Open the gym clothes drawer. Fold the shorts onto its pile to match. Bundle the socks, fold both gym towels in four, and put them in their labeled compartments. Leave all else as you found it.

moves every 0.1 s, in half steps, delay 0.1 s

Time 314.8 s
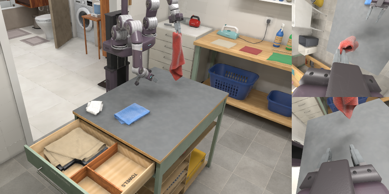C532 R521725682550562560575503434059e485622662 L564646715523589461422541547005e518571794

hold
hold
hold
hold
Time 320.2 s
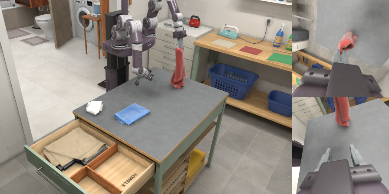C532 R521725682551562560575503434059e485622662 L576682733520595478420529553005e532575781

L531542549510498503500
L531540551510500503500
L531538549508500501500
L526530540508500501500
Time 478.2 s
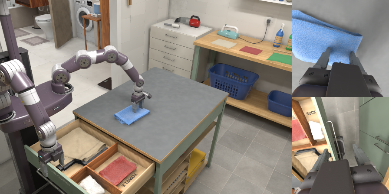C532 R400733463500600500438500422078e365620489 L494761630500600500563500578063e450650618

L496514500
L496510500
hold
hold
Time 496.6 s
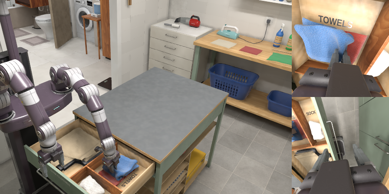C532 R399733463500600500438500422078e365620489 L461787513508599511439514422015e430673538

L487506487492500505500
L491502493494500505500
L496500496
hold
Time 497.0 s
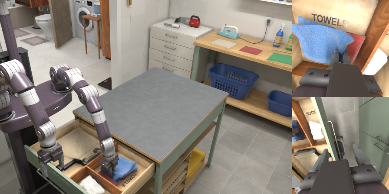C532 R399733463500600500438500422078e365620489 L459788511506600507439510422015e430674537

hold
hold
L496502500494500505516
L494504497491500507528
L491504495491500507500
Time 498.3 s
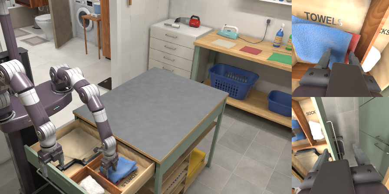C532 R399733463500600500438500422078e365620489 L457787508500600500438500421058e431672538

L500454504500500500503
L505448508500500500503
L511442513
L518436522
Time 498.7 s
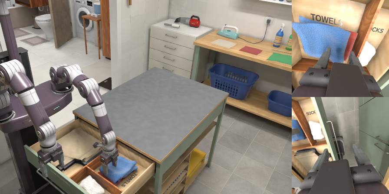C532 R399733463500600500438500422078e365620489 L458778509500600500438500421061e431663539

L523432528
L525434532
L527438534
L528444538
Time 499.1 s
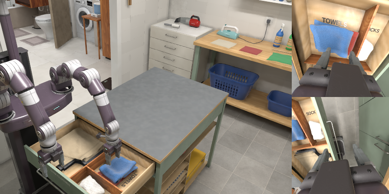C532 R399733463500600500438500422078e365620489 L462765514501600500438500421061e432652544

L528450538
L523460532
L516472525
L509486513
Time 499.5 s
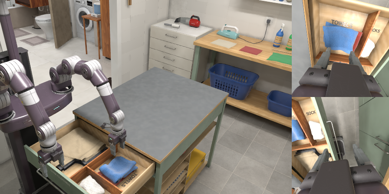C532 R399733463500600500438500422078e365620489 L468754521500600500438500421061e434644551

L503494506
hold
hold
L489512489500500500503
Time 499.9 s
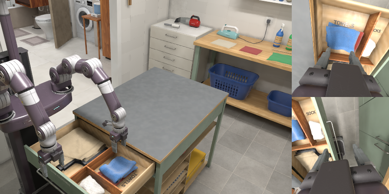C532 R399733463500600500438500422078e365620489 L470753523500600500438500421061e434642552

L480528478500500500505
L471542467
L466552461500500500507
L466554463
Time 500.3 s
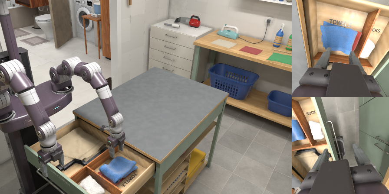C532 R399733463500600500438500422078e365620489 L465760517500600500438500421061e433647548

L473554468500500500509
L480552476
L484552483
L489552491
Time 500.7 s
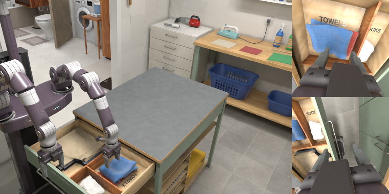C532 R399733463500600500438500422078e365620489 L460771511500600501438501421070e431657542

L491552495
L496550496
L498544498498500498500
L498536498
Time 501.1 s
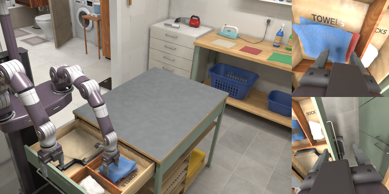C532 R399733463500600500438500422078e365620489 L459782510500600501439501421070e432667540

L498530500
L498524502
L500520502
L498512502
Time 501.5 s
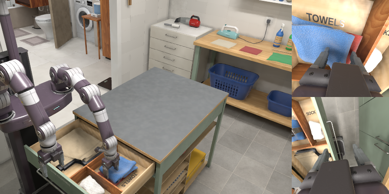C532 R399733463500600500438500422078e365620489 L459789509500600500439500421070e432674539

L498506500
hold
hold
L500498502
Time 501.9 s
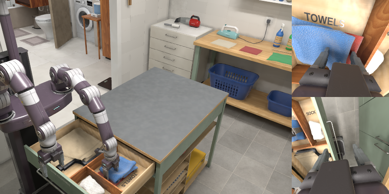C532 R399733463500600500438500422078e365620489 L459790509500600500439500421070e432676539

hold
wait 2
L500498504500500500491
L503498506500500500483
L505498508
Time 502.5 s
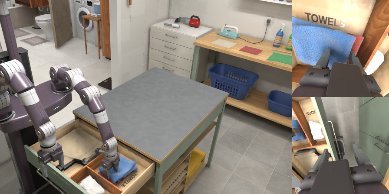C532 R399733463500600500438500422078e365620489 L459791510500600500439500421053e432676539

L505498508500500500490
L503500508
L503500508500500500492
L503498508
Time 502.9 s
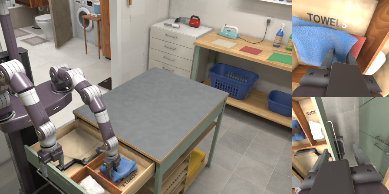C532 R399733463500600500438500422078e365620489 L460791511500600500439500421035e433676540

L505498508500500500490
L505498508
L505500508500500500490
L505500508500500500490
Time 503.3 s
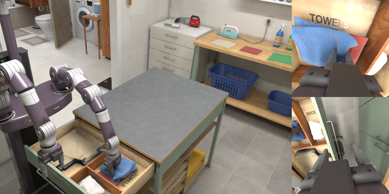C532 R399733463500600500438500422078e365620489 L461790512500600500439500421020e433676541

L503500508
hold
hold
L500498502500500500508
hold
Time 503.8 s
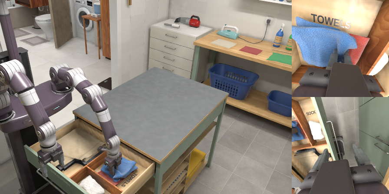C532 R399733463500600500438500422078e365620489 L462791513500600500439500421020e434676541

hold
hold
hold
L498500502500500498490
hold
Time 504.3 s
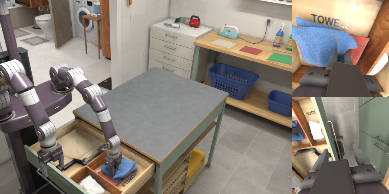C532 R399733463500600500438500422078e365620489 L462791513500600500439500421019e434676542

L498500502500500500491
L498498502500500500491
L500498500500500500491
hold
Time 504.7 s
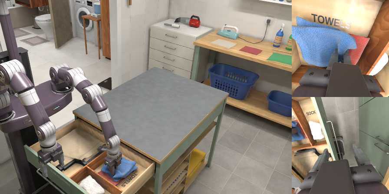C532 R399733463500600500438500422078e365620489 L462790513500600500439500421018e434675542

L498500502
hold
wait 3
L498496500
L498492500
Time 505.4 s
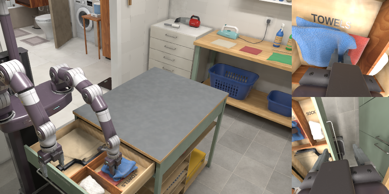C532 R399733463500600500438500422078e365620489 L462791513500600500439500421018e434675542

L500486502
L500480502
L498476502
L498472502
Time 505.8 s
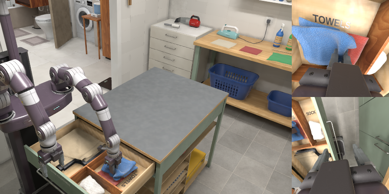C532 R399733463500600500438500422078e365620489 L462788513500600500439500421017e434673542

L503468506
L505464510
L507458513
L508456517
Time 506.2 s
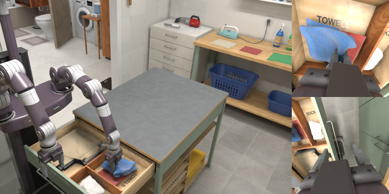C532 R399733463500600500438500422078e365620489 L463782514500600500439500421017e434667542

L505462516
L505472512
L503484506
hold
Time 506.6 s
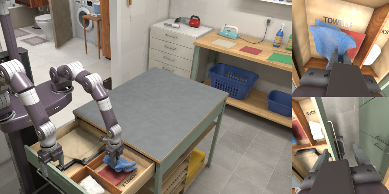C532 R399733463500600500438500422078e365620489 L464775517500600500439500421017e435660545

hold
hold
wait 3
L503486506
L507470511
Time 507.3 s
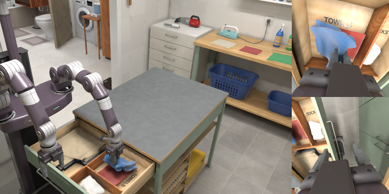C532 R399733463500600500438500422078e365620489 L464774517500600500439500421017e435660545

L512454517
L512446521
L512440523
L512438523
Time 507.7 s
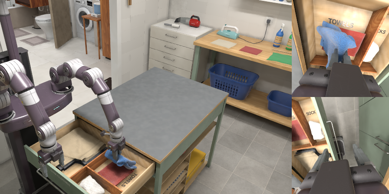C532 R399733463500600500438500422078e365620489 L467766520500600499439500421017e435653548

L512436521
L510434519
L510430519
L508428517
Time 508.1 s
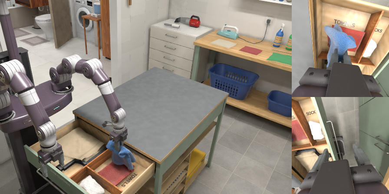C532 R399733463500600500438500422078e365620489 L469753524500600499439500421017e434642553

L505422516500500498500
L503416516
L502414516500500498500
L502418518500500498500
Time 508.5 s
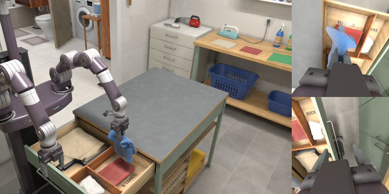C532 R399733463500600500438500422078e365620489 L471737527501600499439500421017e430631558

L502430520500502498500
L506444524500502498500
L511462533500500498500
L520474546
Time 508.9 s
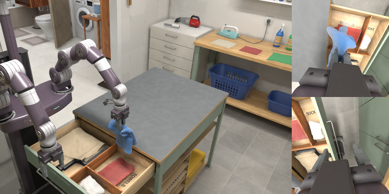C532 R399733463500600500438500422078e365620489 L472723531503600498438500421017e426621564

L528480564500500498500
L537482575500500496500
L542486582500500496500
L545488588
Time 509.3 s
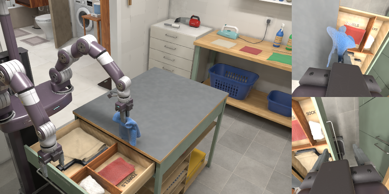C532 R399733463500600500438500422078e365620489 L478718543504600497439500421017e427618571

L544490584500500496500
L542494580
L544498582
L546500586
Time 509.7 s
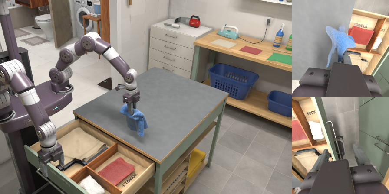C532 R399733463500600500438500422078e365620489 L487716561505600495439500421017e430618581

L551500590
L551500590
L546502586
L541502576500500496500
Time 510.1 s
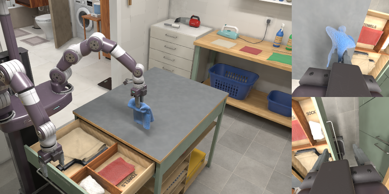C532 R399733463500600500438500422078e365620489 L498717579505600495439499421017e436622590

L534504561
L526506546
L512510525504500496500
L500514504508500495500
